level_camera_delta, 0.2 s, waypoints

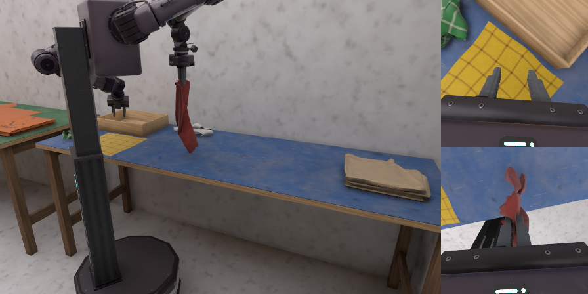R -173 197 1388, 0 100 0, 85 0 -53, 5. L -576 420 1673, -17 88 44, 97 8 21, 43. Base. Camera 576, 0 35 94, 100 0 0

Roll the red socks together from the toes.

R487499505500500500498 L500500500 B500500500
